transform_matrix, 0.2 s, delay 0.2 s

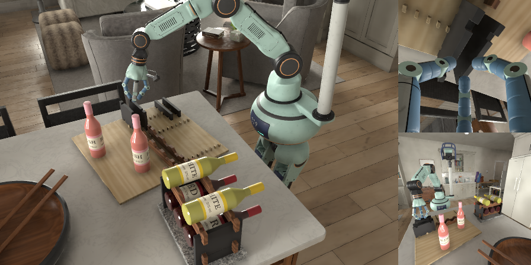R 613 -183 143, 25 5 -97, 95 17 25, 26, tips 0 -22 144, 17 10 144, -18 10 144. Base. Camera 928 1139 954, -34 -73 -60, -90 43 -2
matrix: -0.175 0.952 0.251 0.613 0.985 0.169 0.047 -0.183 0.002 0.255 -0.967 0.143; gripper: 0.026; thumb: 0.000 -0.022 0.144; index: 0.017 0.010 0.144; middle: -0.018 0.010 0.144
base: 0.000 0.000 0.000

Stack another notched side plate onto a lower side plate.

matrix: -0.176 0.952 0.252 0.612 0.984 0.170 0.046 -0.184 0.001 0.256 -0.967 0.127; gripper: 0.032; thumb: 0.000 -0.024 0.147; index: 0.020 0.012 0.146; middle: -0.021 0.012 0.146
